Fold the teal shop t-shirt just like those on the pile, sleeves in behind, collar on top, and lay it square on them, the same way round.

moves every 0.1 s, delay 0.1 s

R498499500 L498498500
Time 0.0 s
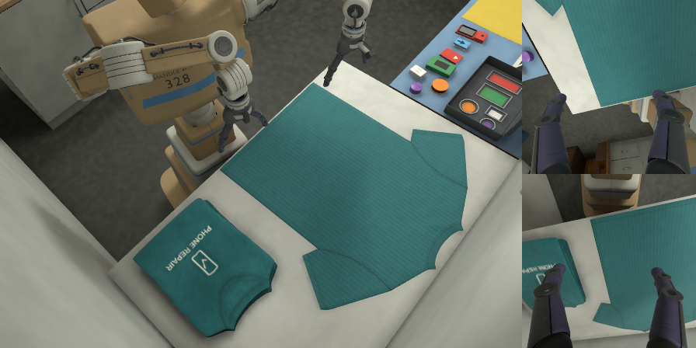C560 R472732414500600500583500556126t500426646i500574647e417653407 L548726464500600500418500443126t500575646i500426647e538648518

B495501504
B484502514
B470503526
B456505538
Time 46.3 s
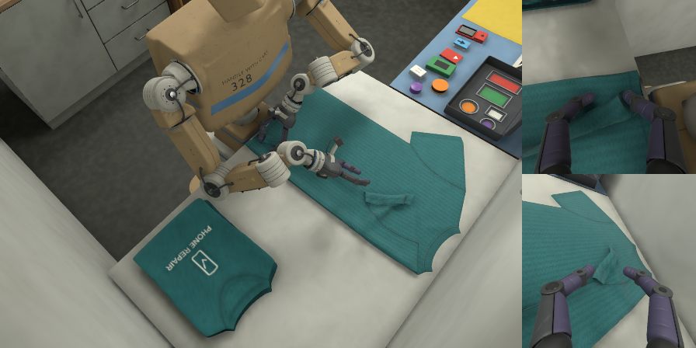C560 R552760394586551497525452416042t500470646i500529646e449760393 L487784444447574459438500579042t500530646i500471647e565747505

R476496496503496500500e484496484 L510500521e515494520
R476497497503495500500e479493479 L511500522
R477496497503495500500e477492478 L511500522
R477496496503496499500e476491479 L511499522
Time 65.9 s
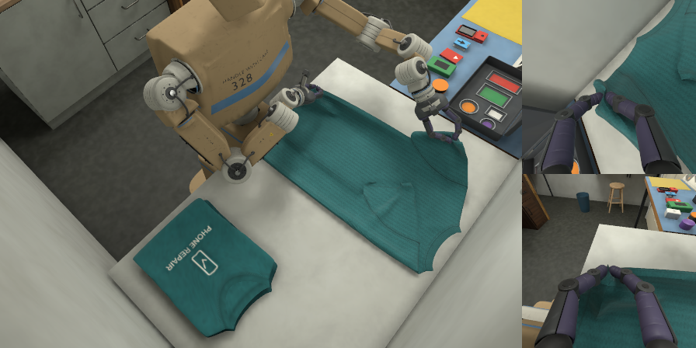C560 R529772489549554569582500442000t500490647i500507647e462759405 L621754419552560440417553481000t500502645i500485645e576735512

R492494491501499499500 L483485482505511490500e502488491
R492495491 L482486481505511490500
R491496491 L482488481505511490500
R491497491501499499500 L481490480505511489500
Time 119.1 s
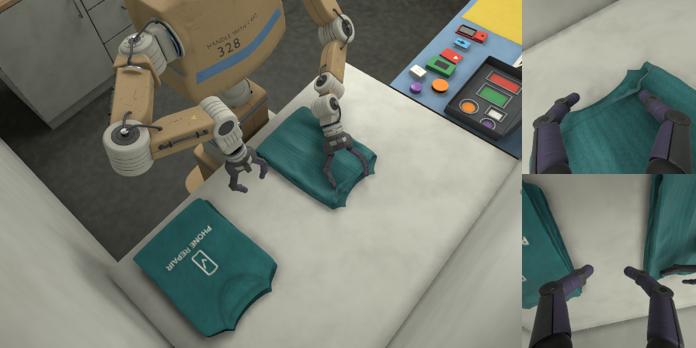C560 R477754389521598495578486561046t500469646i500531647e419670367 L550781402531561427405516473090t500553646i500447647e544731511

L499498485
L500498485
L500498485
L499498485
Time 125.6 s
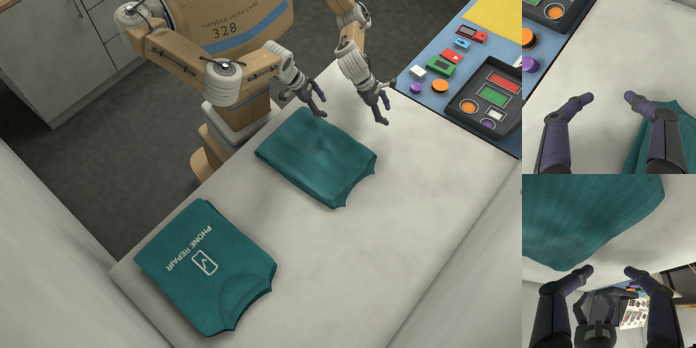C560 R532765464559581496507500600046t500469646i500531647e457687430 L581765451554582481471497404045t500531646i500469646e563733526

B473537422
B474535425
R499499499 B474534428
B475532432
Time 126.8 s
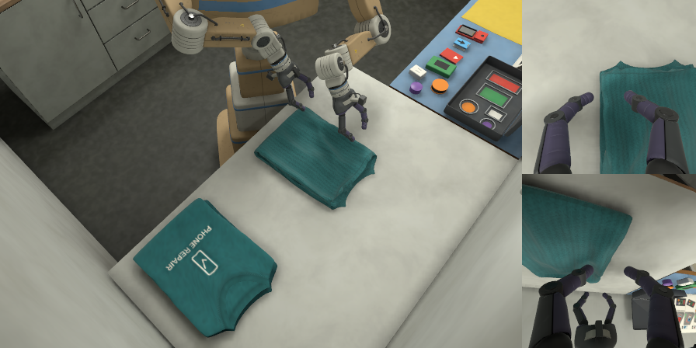C560 R520766471551581471550500586046t500469646i500531647e438687470 L559765437540582459432497427045t500531646i500469646e574733513

hold
R500502502 L500501502
R501506501 L501505501
R502510501499500500500 L501510500
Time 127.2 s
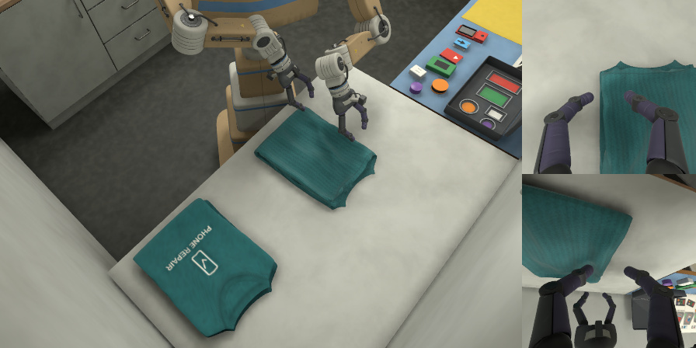C560 R520767471551581471550500587046t500469646i500531647e438688471 L559766437540582459432497427045t500531646i500469646e575733514

R503513502 L502513499
R504517502498500501500 L503517500501500499500
R505520503 L504520500
R504522502 L503522500
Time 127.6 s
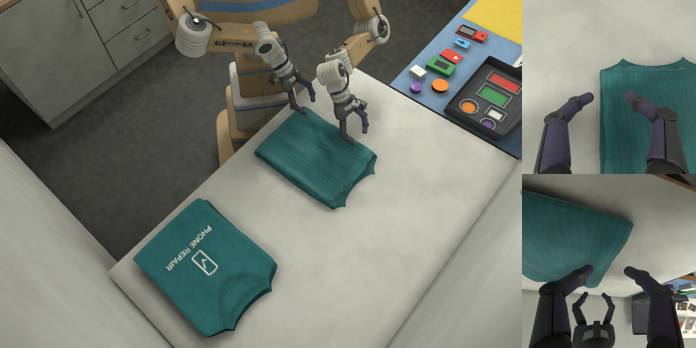C560 R523774471550581469550502587046t500469646i500531647e441693473 L560774437541582460432499426045t500531646i500469646e574735516

R502521501499500500500e499522506 L501521500
R499519501e497521505 L499518499
R498516501e496518504 L498516500
R498511500e496514503 L498511501
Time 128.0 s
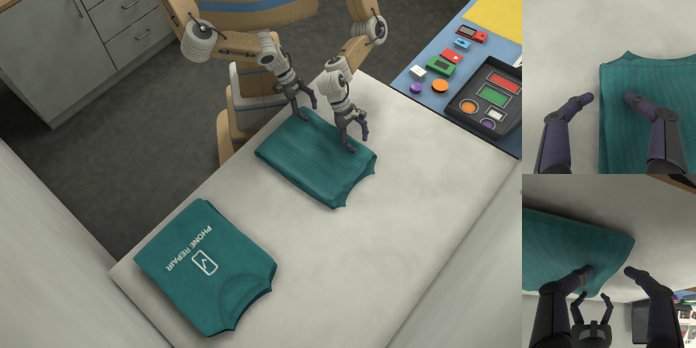C560 R524783471549581469550503587046t500469646i500531647e441701476 L561783436541582460432499426045t500531646i500469646e572736517

R499508500e496511503 L498507501e492502499
R498504501 L499504501t500501500
Rt500499501 Lt500502501
hold
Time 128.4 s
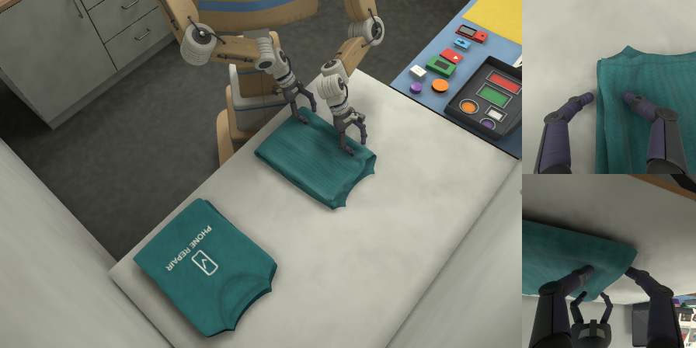C560 R524785471550581468550504587045t500469645i500531647e440704476 L561785436541582460432497426044t500530645i500469646e571737517

Lt500503501
R498503500500500500500t500503501i500495500 Lt500497501i500505500
R498502500497500502500t500504501 L499502501498500502500
R498502499495500504500t500504501i500495500e505505505 L498502500494500505500t500496501
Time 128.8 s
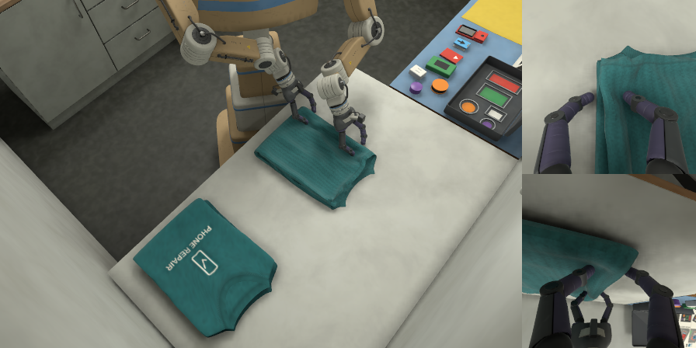C560 R523785471549580465550507586039t500472646i500528647e441704477 L561785436539582458432495427039t500527646i500472646e571737518

R498502499496500503500t500504500i500495500 L498502500495500505500t500496500i500505500
R497502498497500502500t500505500i500495500e499506502 L498501499498500502500t500496500
R496502496498500502500t500505500e498505501 L496502498499501501500t500495500
R496502495498500502500t500505500i500495500 L496502497498501502500i500504500
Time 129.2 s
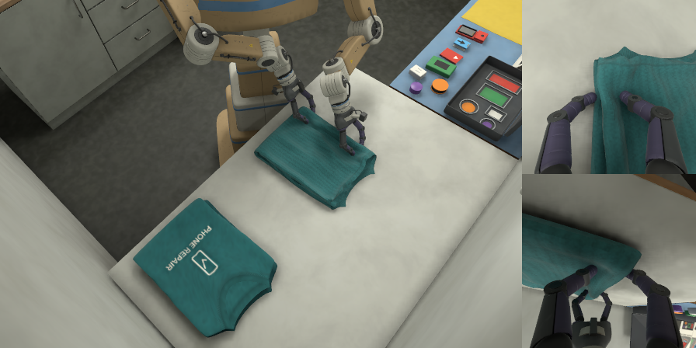C560 R523785470546580462549513586032t500476646i500525646e442706478 L560785435535581453433487427031t500522646i500475646e571739521

R496502496497500502500t500505500 L496501498498500502500t500496500i500504500
R496502496497500502500t500505500i500495500e499505502 L497502498498500502500t500496500
R496502496497500502500t500505500i500499500e498507503 L497502498497500502500t500496500
R496502496497501502500t500505500i500501500e499506503 L496501498498500502500t500496501i500503501
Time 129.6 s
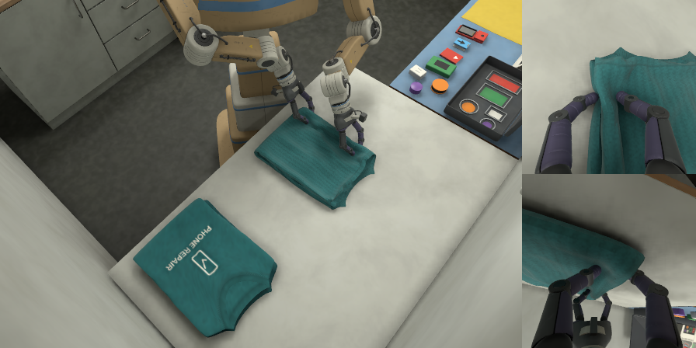C560 R522785468544580459549517585024t500482646i500522646e441707478 L559785434533580450433483428024t500518646i500477646e570740522

Rt500505500 Lt500496501i500503501e492504502
R497503497499500501500t500505500 L497502499t500496500i500503501
Rt500505500i500501501 Lt500495500i500504501
Rt500506500i500501501 Lt500494500
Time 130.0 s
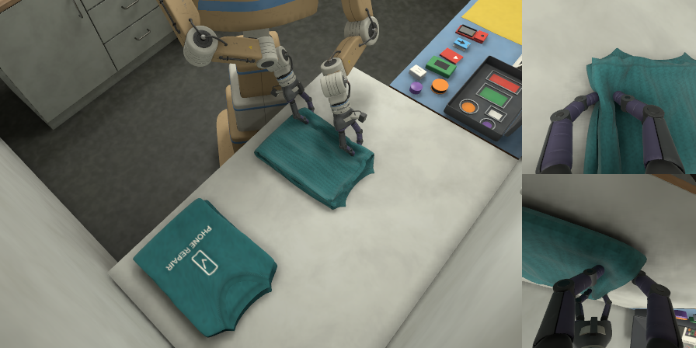C560 R522785468544579458549518585023t500486647i500525646e441708478 L558785433532580450433482428018t500513646i500479646e568740522

R497503499t500506500i500501501 Li500505500
Rt500506497i500494499 Lt500499500i500505500
Rt500516492i500477493 Lt500500499i500506500
Rt500525485i500463484 Li500506500
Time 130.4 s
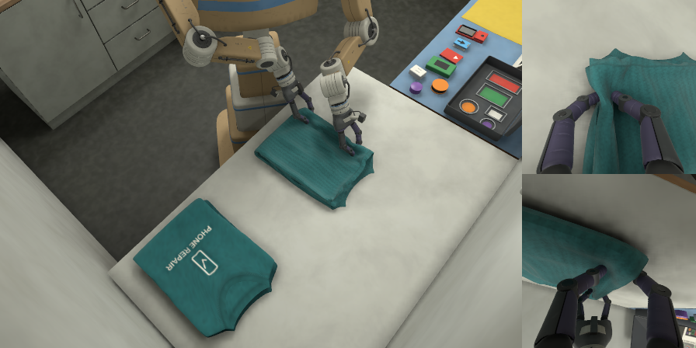C560 R521785467544579457549519585015t500491645i500522645e441708478 L558785433532580450433481428013t500512647i500482647e568740522

Rt500525485i500463482 L500502502500500500500i500506500
Rt500523487 Li500506500
Li500506500
Lt500499500i500507500
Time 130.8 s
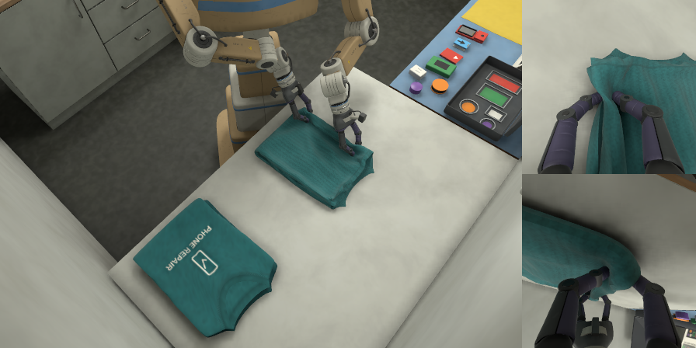C560 R521785467543579457549519585002t500495643i500514643e441708478 L558785433532580449433481428010t500513646i500486647e568741522

Ri500470484 Li500507499
Li500507499
Rt500522487 Lt500497499i500505498
Rt500523487 Lt500490496i500515493
Lt500479490i500529484
Ri500469483 Lt500471484i500540473
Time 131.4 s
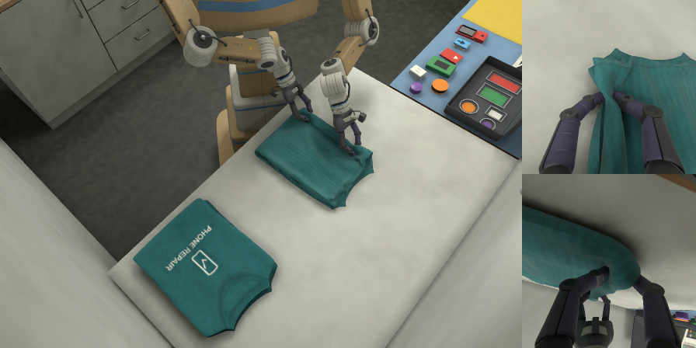C560 R521785467543579457549519585002t500496644i500515644e441708478 L558785433532580449433481428006t500512646i500490647e568741522

Rt500523486 Li500538474
Lt500474485
hold
R499501502 L500500501i500537475
R499498502 L499498501
R498495501 L499494500
R498491500 L498490499
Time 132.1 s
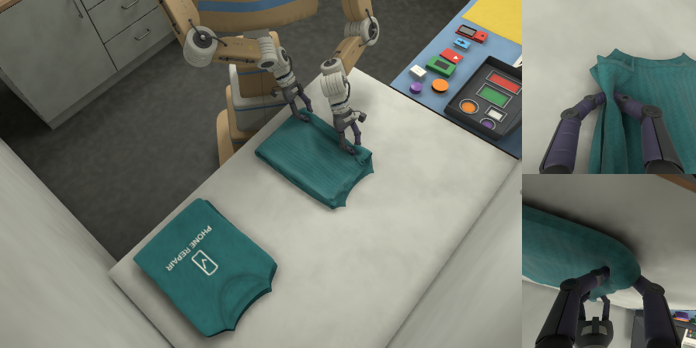C560 R521785467543579457549519585002t500496644i500515644e441708478 L558785433532580450433481428003t500511645i500491646e568740522

R497487500 L497486499
R497484499500501499500t500518490i500475488 L497483499
R496482498t500512494i500483494 L497481498
R496482497t500510496i500487496 L496482497499500500500
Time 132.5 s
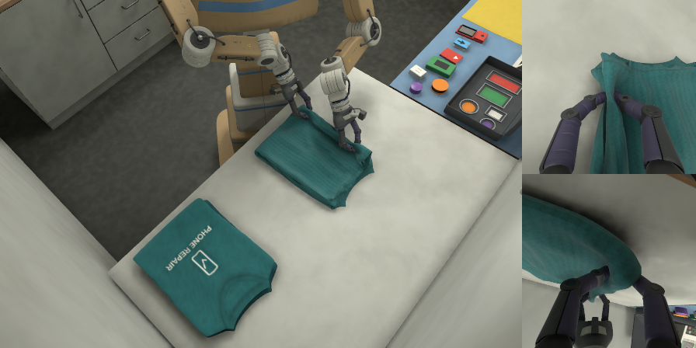C560 R520780466543579457550519585002t500496644i500515644e439706476 L557779432532580450433481428002t500511645i500491646e570738519

R495482496 L495482496
R494483495500501499500 L494483495
R494484494500502499500t500511495i500485494 L493483494
R494484495500502499500 L493483494499500499500
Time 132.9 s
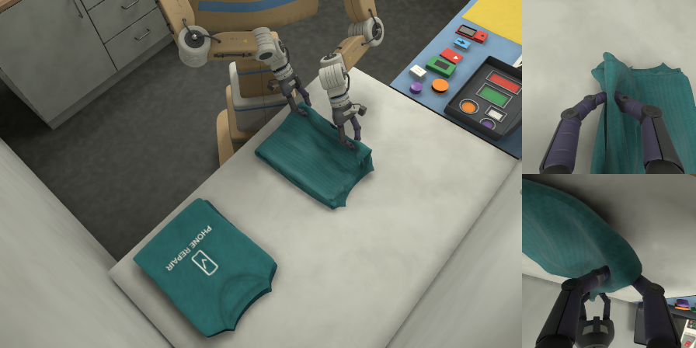C560 R518772464544579457551518584003t500496645i500516645e437703474 L555773430532580449433481428002t500511645i500491646e570736515

R493485495 L494484495
R494487495500501499500i500484494 L495486496
R496489497 L495489497500501500500
R497492498 L496492498
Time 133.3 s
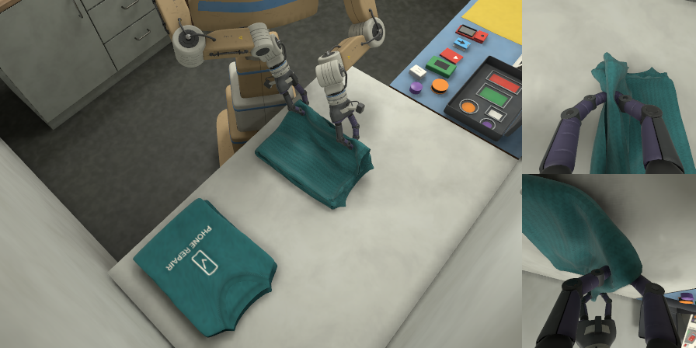C560 R516767461544578456553517583003t500497645i500516645e434701472 L553767427532579448433481429002t500511645i500491646e569734512

R497495499 L498494499
hold
hold
hold
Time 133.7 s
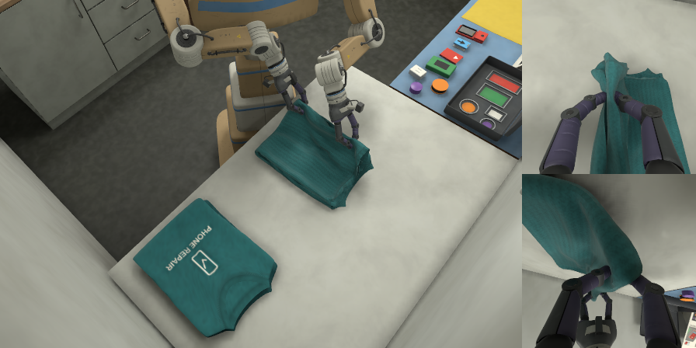C560 R516766461544578456553517583003t500497645i500516645e434701472 L553765427532579448432481429002t500511645i500491646e569733511

hold
hold
R499498502 L498498502
hold
L499498501
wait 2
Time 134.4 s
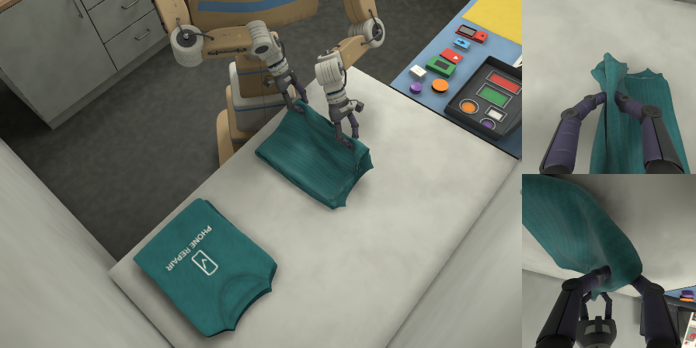C560 R516765461544578456553517583003t500497645i500516645e434701472 L552765427532579448432481429002t500511645i500491646e569733511

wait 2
R497496500499501499500 L498496500499500500500
R495494498 L496494498
R494492496500501499500 L494492496
R493490494500501499500 L493490494
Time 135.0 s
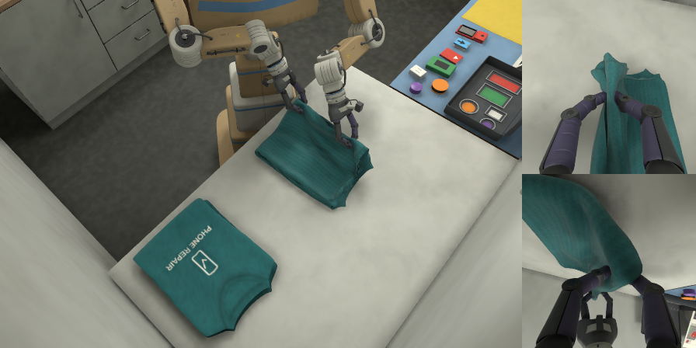C560 R514764460544577455554517582003t500497645i500516645e433700471 L551764426532579447432480429002t500511645i500491646e569732510

R491488491500501499500 L492487492499500500500
R489486489500502498500 L490486491498501499500
R488486489500502498500e487490493 L489485490
R488488489500502499500 L489487489
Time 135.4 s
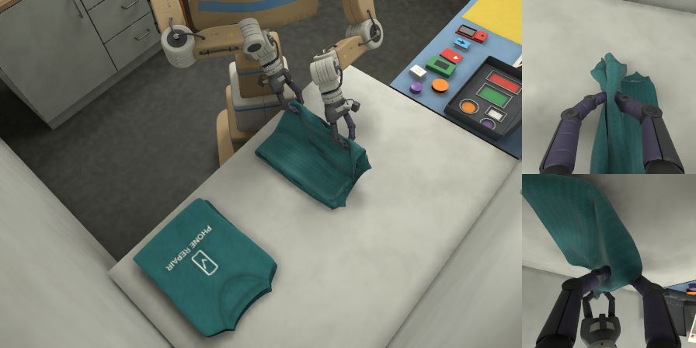C560 R510759455545576454556516581003t500497645i500516645e428697469 L547759421532578446432479430002t500511645i500492646e566730505

R488489488500502498500 L488488488498500500500
R487490487500503498500 L487489488
R486490486499503498500 L487490487498501499500
R486491486499502498500 L487491487
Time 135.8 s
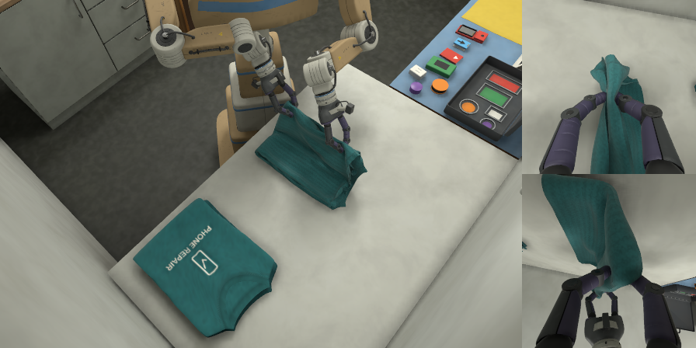C560 R505755449545575452560515579003t500497645i500516645e421695467 L542755416532577444431478431002t500511645i500492646e560726500

R487492487500502498500t500511494 L486492487498501500500
R487493487500503498500 L486492486498501500500
R487494487500503498500 L487494487498501499500
R486495486500502497500 L487495487
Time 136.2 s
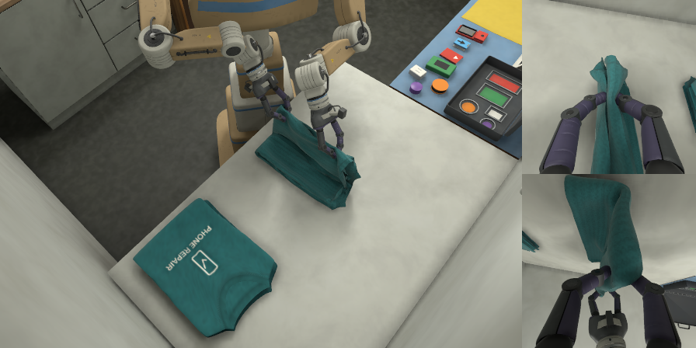C560 R499752443546573450563513576003t500497645i500516645e414694466 L536752409532575442430478432002t500511645i500492646e553723497

R486496486499502497500 L486496486498501500500
R486497486499503498500 L486496486498501500500
R488497488500502498500 L489496489
R490497490500502498500 L491497491498500500500
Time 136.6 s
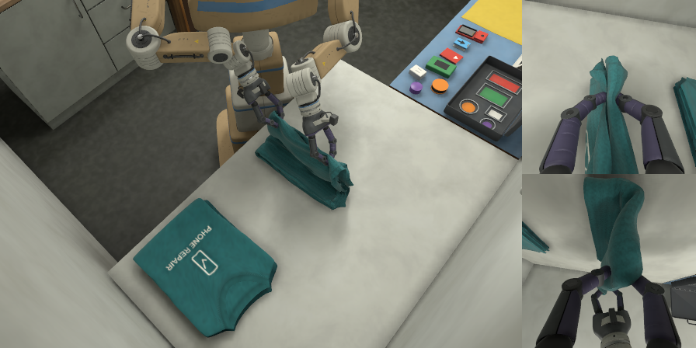C560 R493751437547572448566511574003t500497645i500516645e406694466 L530751403532574441430477433002t500511645i500492646e546720494

R493498493 L493497493
R496498496 L495497496
R498498499 L498498499499501500500
L500498501
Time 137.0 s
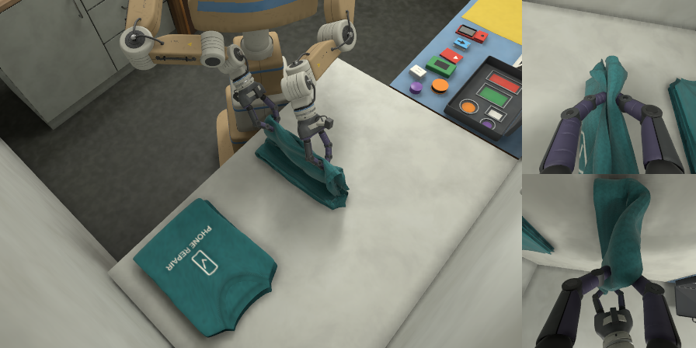C560 R491751434547571448567510574003t500497645i500516645e403694466 L528751400532573440430476433002t500511645i500492646e543718493

hold
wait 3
L501498502
R501498501 L502498502
hold
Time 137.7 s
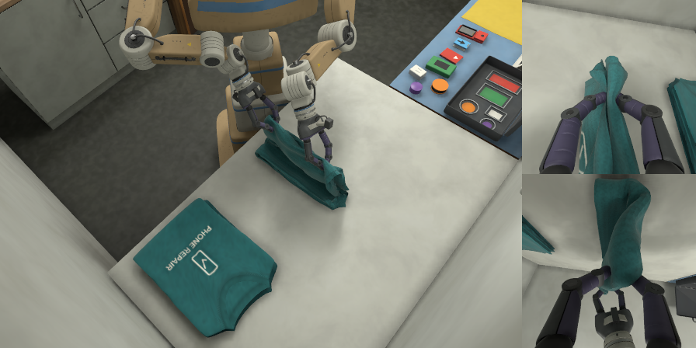C560 R491751434547571447567510574003t500497645i500516645e403694466 L528751400532573440429476434002t500511645i500492646e543718493

hold
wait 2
R500499502
Re500507502
R501498502e499522506
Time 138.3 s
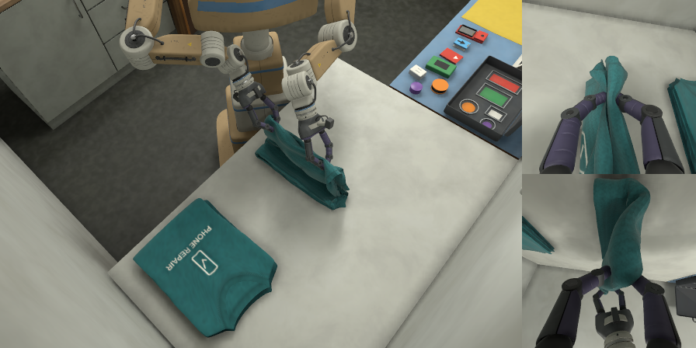C560 R491751434547571448567510574003t500497645i500516645e403695466 L528751400531573440429476434002t500511645i500492646e543718493

Re500534511
Re502537513
Re505538516
Re507535517
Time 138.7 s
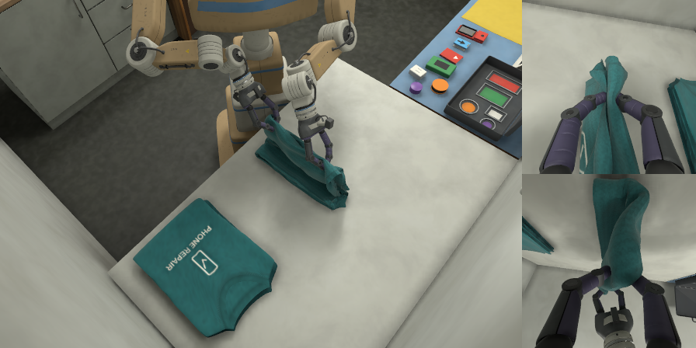C560 R491751434547571448567510574003t500497645i500516645e404711472 L528751400531573440429476434002t500511645i500492646e543719493

Re509533519
Re512531521
Rt500514493i500480492e514529522
R500498501499501500500t500516491i500477490e516528524
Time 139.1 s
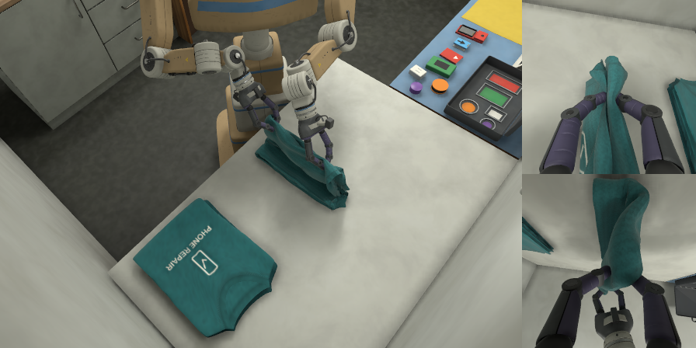C560 R491751434547571448567510574003t500497645i500516645e410724481 L528751400531573440429476434002t500511645i500492646e543718493

R500498501t500519489i500473487e516523522
Rt500521487i500470484e509512512
R500498502t500524485i500467481
Rt500523486i500468483
